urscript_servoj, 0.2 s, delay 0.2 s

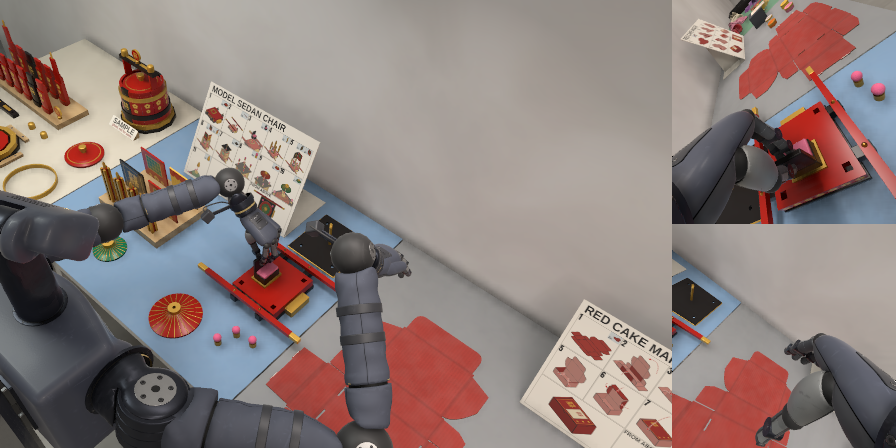R joints 74 59 -45 111 66 -95 40, 540 -300 372, 0 0 -100, 100 0 0, 96, tips 15 -12 123, 21 106 124, 4 106 125, -13 107 122, -28 104 102. L joints 53 20 -46 66 79 -77 -59, 598 73 99, 0 -3 -100, -6 100 -3, 3, tips 15 -36 125, 24 -54 126, 6 -55 125, -10 -43 56, -22 -42 51. Torso joints 740. Camera -124 -688 1353, 55 41 -73, 64 -77 6
servoj([1.2898, 1.0297, -0.7886, 1.9301, 1.1492, -1.6576, 0.7021]) # right
rq_move(0) # right
set_thumb([0.015, -0.012, 0.123]) # right
set_index([0.021, 0.106, 0.124]) # right
set_middle([0.004, 0.106, 0.125]) # right
set_ring([-0.013, 0.107, 0.122]) # right
set_little([-0.028, 0.104, 0.102]) # right
servoj([0.9221, 0.3457, -0.8055, 1.1589, 1.3786, -1.3411, -1.0220]) # left
rq_move(246) # left
set_thumb([0.015, -0.036, 0.125]) # left
set_index([0.024, -0.054, 0.126]) # left
set_middle([0.006, -0.055, 0.125]) # left
set_ring([-0.010, -0.043, 0.056]) # left
set_little([-0.022, -0.042, 0.051]) # left
set_torso([0.740])

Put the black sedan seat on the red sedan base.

servoj([0.9230, 0.3447, -0.8057, 1.1581, 1.3784, -1.3423, -1.0215]) # left
rq_move(214) # left
set_thumb([0.015, -0.029, 0.125]) # left
set_index([0.024, -0.062, 0.126]) # left
set_middle([0.006, -0.062, 0.126]) # left
set_ring([-0.011, -0.042, 0.056]) # left
